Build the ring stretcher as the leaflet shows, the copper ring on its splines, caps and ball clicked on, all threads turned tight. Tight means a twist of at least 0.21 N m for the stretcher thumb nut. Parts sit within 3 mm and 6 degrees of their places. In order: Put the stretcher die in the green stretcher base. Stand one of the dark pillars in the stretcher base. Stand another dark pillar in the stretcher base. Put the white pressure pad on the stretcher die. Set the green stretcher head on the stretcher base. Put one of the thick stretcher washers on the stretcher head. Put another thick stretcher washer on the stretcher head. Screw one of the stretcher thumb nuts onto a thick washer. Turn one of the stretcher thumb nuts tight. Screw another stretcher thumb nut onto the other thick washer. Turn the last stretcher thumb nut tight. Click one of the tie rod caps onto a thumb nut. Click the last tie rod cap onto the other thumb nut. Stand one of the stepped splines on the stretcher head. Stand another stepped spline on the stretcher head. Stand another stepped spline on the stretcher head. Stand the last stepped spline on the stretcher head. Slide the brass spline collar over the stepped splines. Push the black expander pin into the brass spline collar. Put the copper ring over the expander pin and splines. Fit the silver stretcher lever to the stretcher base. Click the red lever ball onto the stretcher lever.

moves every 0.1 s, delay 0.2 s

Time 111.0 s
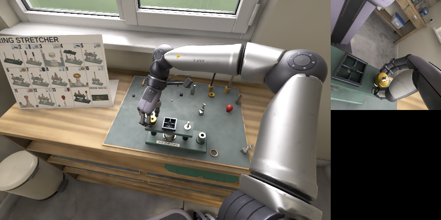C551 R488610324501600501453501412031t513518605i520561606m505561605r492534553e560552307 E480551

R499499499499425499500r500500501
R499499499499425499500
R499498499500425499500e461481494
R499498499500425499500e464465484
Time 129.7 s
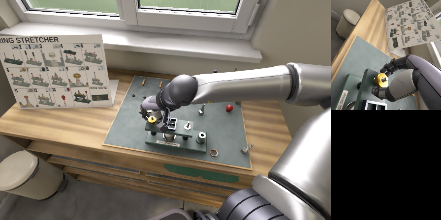C551 R488611323500600499416501555031t512518605i520562606m506561605r492534555e579552294 E480551

hold
Rt500501500i500498500m500499500
Rt500506500i500494500m500495500
R499500499500501500500
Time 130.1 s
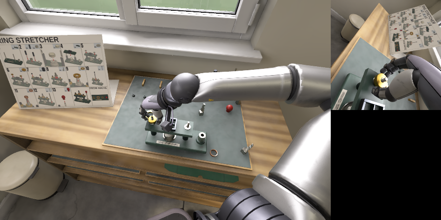C551 R488610323500600500414500550031t512518605i520562606m506561605r492534555e580552294 E480551

R499500499500502500500t500505500i500494500m500495500
R499500499500503500500t500500499
Rt501505499i500497499m500498499
R500500500500506499500t501510497i500496498m499497498r500501498
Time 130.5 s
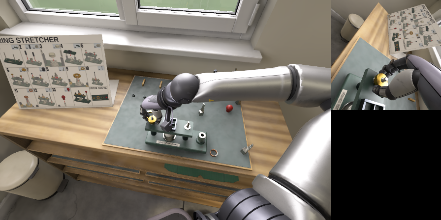C551 R488611323500600500414500551023t512521605i520556606m506557606r492534555e580552294 E480551

R500500499500520499500t501514497i499495498m499495498r500500497e494493502
R500500499500538499500
R499499499501555500500t501511498i499494499r500500498
R499499500501566500500i499493498r500500498
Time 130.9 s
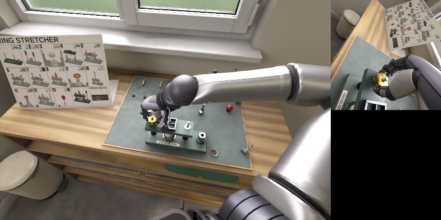C551 R488611323501600499421501561021t512523604i520556605m505556605r492534553e579552294 E480551

R499499501502572501500r500500498
R499499501502574501500e432467514
R499499501502575500500t502510497r500500498
R499499500502575500500
